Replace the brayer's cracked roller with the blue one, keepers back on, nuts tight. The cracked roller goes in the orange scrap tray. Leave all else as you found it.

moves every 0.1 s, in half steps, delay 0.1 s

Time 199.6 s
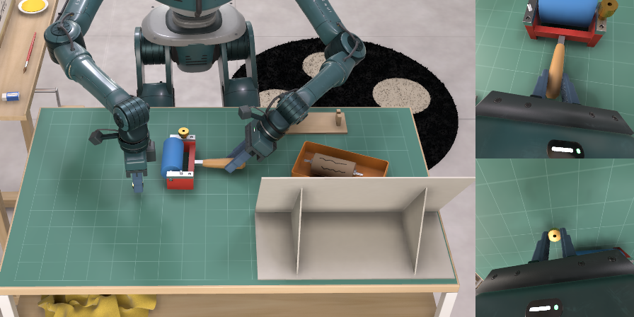C544 R447829570500600500484500599022e405772631 L500837593433573487501518598025e575803664

R518438505500468500500
R537458511502466501500
R559480517502466501500
R572498519500466500500
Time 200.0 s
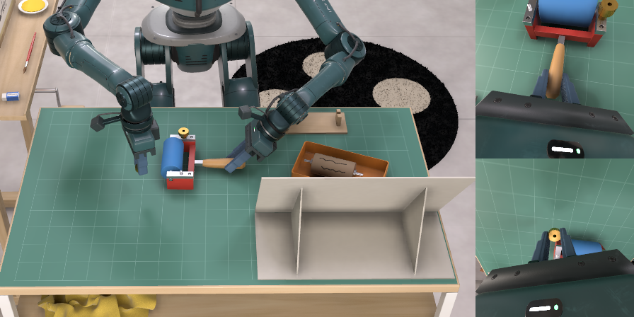C544 R453817571500600500461500592022e409767630 L500837593433573487501518598025e575803664

R578506520500468500500
R572506519500472500500
R558504516500476500500
R536502509501484498500
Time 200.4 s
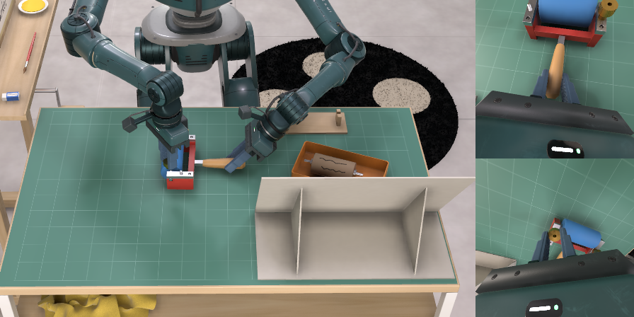C544 R469818575499600500441499581022e419767629 L500837593433573487501518598025e575803664

R516502504
hold
hold
hold
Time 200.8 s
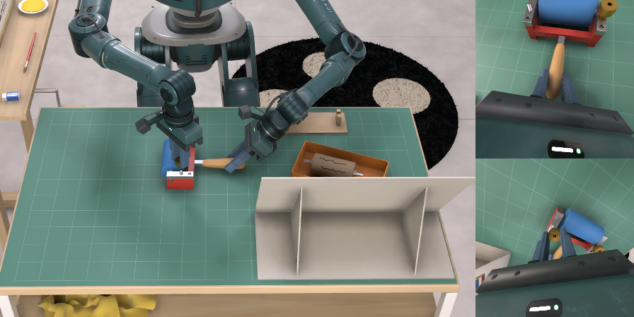C544 R472819576500600501437499578022e420768629 L500837593433573487501518598025e575803664

hold
R501504498497500501500
R502510496
R503514499
R502514501
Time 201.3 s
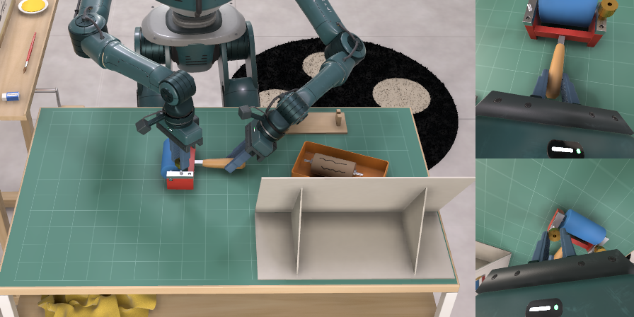C544 R472820575500600500437500578022e421768629 L500837593433573487501518598025e575803664

R500512500
R500512500
R500512500
R500512500
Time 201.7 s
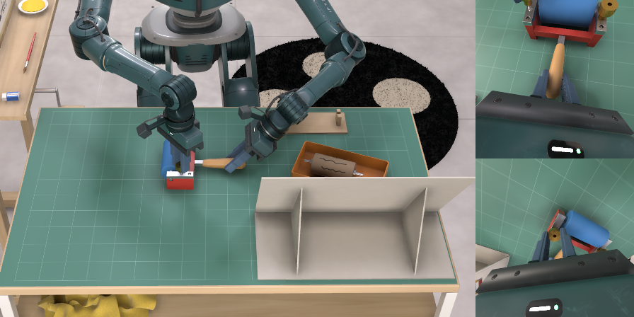C544 R473822576500600500437500578022e421769629 L500837593433573487501518598025e575803664

hold
hold
R500504500500544500500
R500504500500588500500
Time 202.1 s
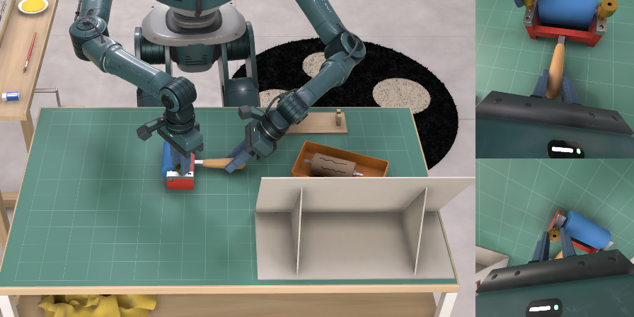C544 R473824576500600500440500580022e421770629 L500837593433573487501518598025e575803664

R500504500500604500500
R500504500500606500500
R500504500499608502500
R500504500499608502500
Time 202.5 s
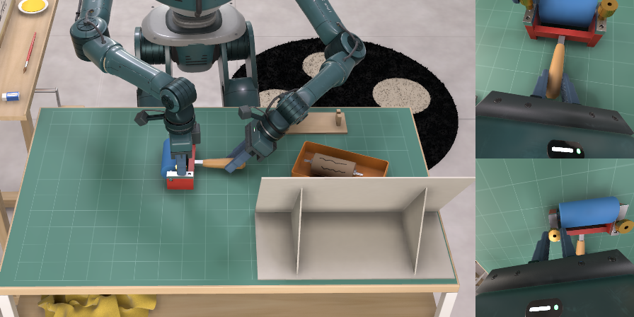C544 R473824576500600500501500600022e421770629 L500837593433573487501518598025e575803664

R500504500498608499500
R500504500498606499500
R500504500499606502500
R500504500499608502500
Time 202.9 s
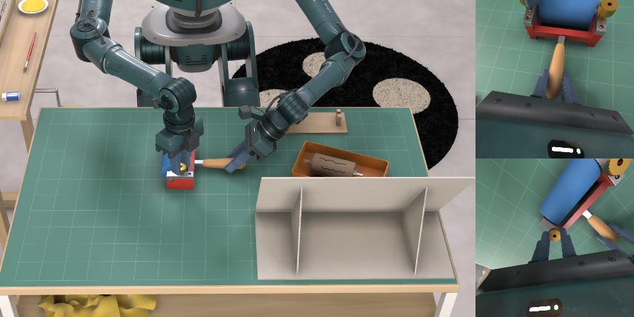C544 R473824575500600500578500563022e421771629 L500837593433573487501518598025e575803664

R500504500500608500500
R500504500500608500500
R500504500499608502500
R500504500500608500500
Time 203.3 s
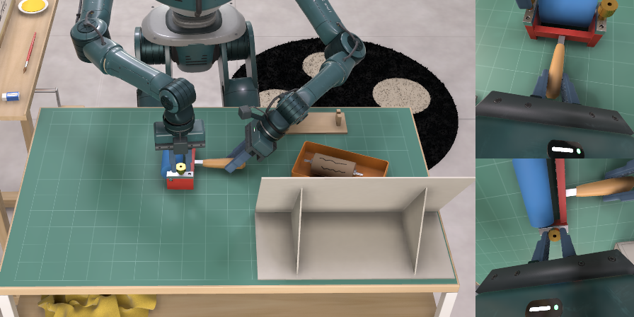C544 R472824575500600501599500489022e421772629 L500837593433573487501518598025e575803664

R500504500500608500500
R500504500500606500500
R500504500500606500500
R500504500500608500500
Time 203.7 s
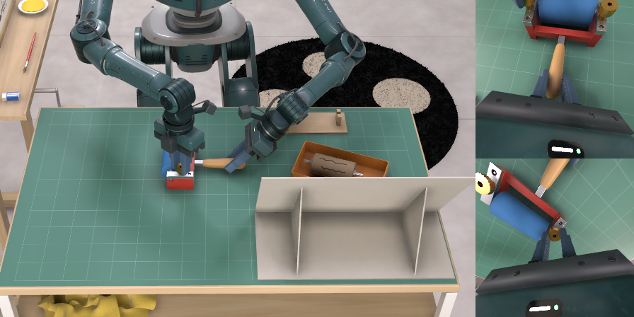C544 R472824575501600501563500422022e421772629 L500837593433573487501518598025e575803664

R502504501499608502500
R502504501499608502500
R502504501500608500500
R502504501498600499500e500514500
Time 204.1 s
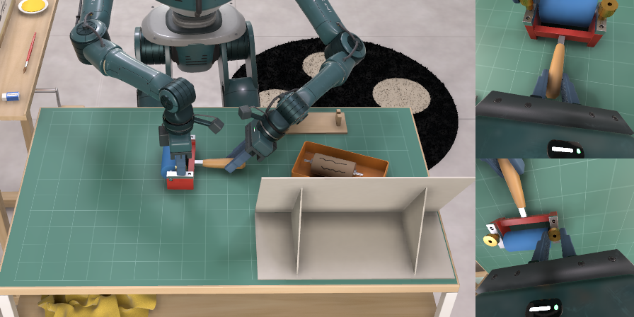C544 R472824576500600500489500401022e421773629 L500837593433573487501518598025e575803664

R500504500498564499500
R500504500500524500500
R500504500500506500500
hold
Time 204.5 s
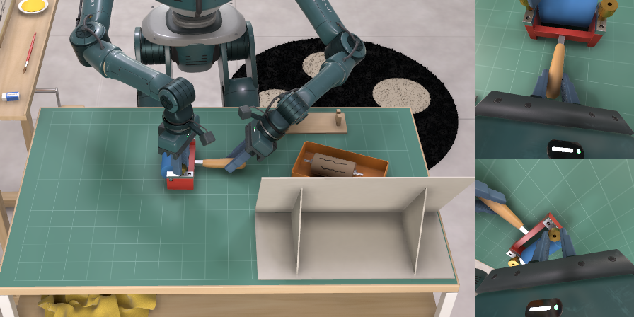C544 R472824576500600500453500412022e421774629 L500837593433573487501518598025e575803664

hold
R502504501500500500511
hold
hold
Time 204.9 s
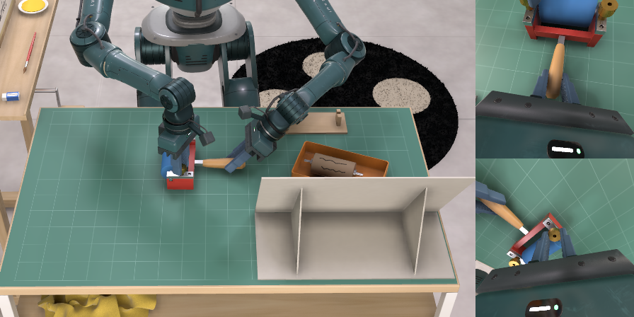C544 R473824576500600500453500412029e421775629 L500837593433573487501518598025e575803664

hold
R498500499500492500500
R498500499500454500500
R500498500500412500500
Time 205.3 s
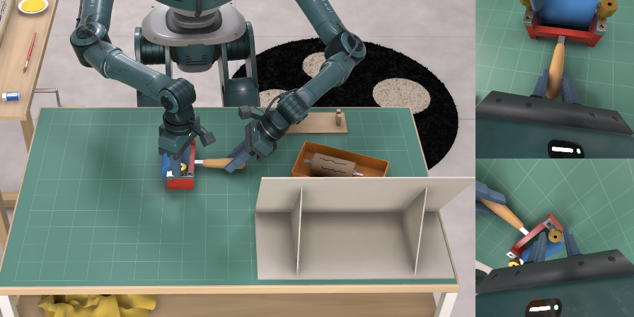C544 R472824576500600500459500409033e421775629 L500837593433573487501518598025e575803664

R500498500500392500500
R500500500500390500500
R500500500502388501500
R501498498502388501500
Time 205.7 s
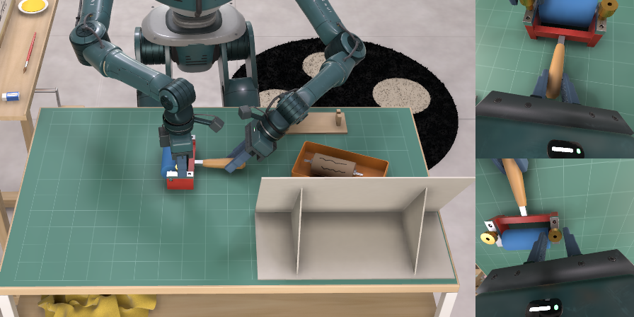C544 R472824576500600500534500406033e421773629 L500837593433573487501518598025e575803664

R501498498500388500500
R498498499500386500500
R500498500500386500500
R500500500501388498500
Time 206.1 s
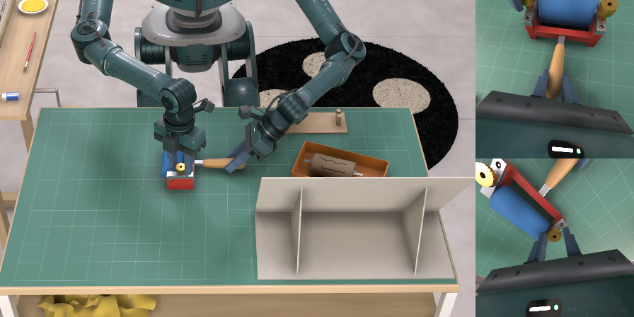C544 R472824575500600500593501463033e421772629 L500837593433573487501518598025e575803664

R500500500500388500500
R498500499500388500500
R500500500502388501500
R500500500502388501500
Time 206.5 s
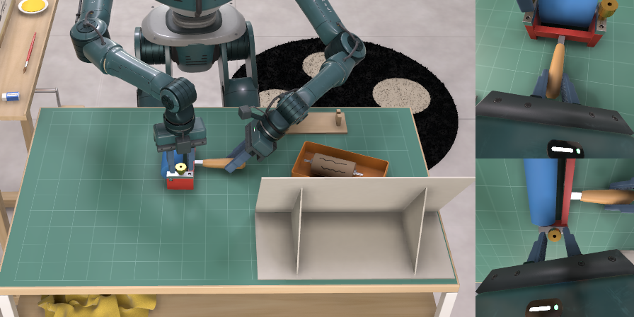C544 R472824575500600500590500543033e421771629 L500837593433573487501518598025e575803664

R500500500500388500500
R500500500500388500500
R500500500500388500500
R500500500501388498500
